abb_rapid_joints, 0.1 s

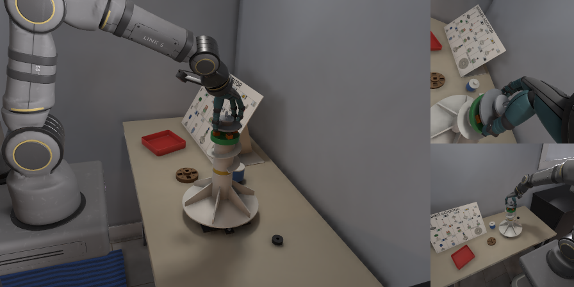R joints -1 3 1 112 29 35 -47, 488 76 291, 0 0 -100, 87 50 0, 67, tips 12 -2 105, 18 79 107, 4 75 106. Torso joints 500. Base. Camera 193 -678 657, 30 83 -47, 95 -31 5
MoveAbsJ [-1.2,3.0,0.9,112.0,29.1,35.1,-47.5], vmax, fine, tool0;
g_MoveTo 66.6;
Set_thumb [12.2,-2.1,104.8];
Set_index [17.9,78.7,106.7];
Set_middle [3.8,75.5,105.5];
Set_torso [499.7];
Set_base [0.0,0.0,0.0];

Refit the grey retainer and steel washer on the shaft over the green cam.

MoveAbsJ [-1.1,3.7,1.0,113.2,30.4,33.4,-48.9], vmax, fine, tool0;
g_MoveTo 52.1;
Set_thumb [11.2,8.8,105.8];
Set_index [18.0,77.6,106.9];
Set_middle [3.6,65.8,104.6];
Set_base [-0.2,0.1,0.0];
